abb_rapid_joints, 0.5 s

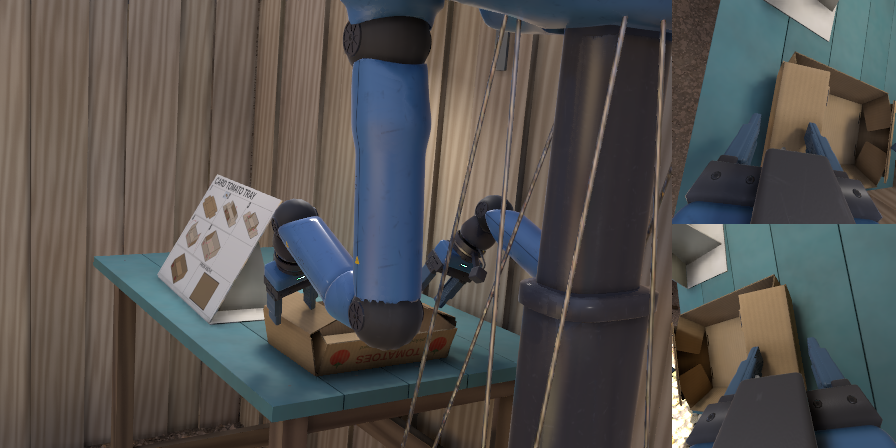R joints 2 -11 121 19 -82 2, 459 -161 103, 46 30 -83, 4 -95 -31, 65. L joints -2 -14 123 14 -79 10, 447 151 104, 49 -26 -83, 4 -95 32, 64. Torso joints 718. Base. Camera -868 797 527, 86 -48 -17, -47 -88 7
T_ROB_R: MoveAbsJ [2.4,-11.3,120.7,18.6,-81.5,1.7], vmax, fine, tool0;
T_ROB_R: g_MoveTo 65.1;
T_ROB_L: MoveAbsJ [-1.5,-14.2,123.2,14.5,-78.5,9.9], vmax, fine, tool0;
T_ROB_L: g_MoveTo 63.9;
Set_torso [717.6];
Set_base [0.0,0.0,0.0];

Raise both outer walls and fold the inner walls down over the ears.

T_ROB_R: MoveAbsJ [-7.0,-13.6,116.0,8.6,-71.5,7.2], vmax, fine, tool0;
T_ROB_R: g_MoveTo 47.6;
T_ROB_L: MoveAbsJ [-11.4,-15.2,117.4,3.7,-70.4,17.0], vmax, fine, tool0;
T_ROB_L: g_MoveTo 47.4;
Set_torso [716.5];
Set_base [0.1,0.0,0.0];
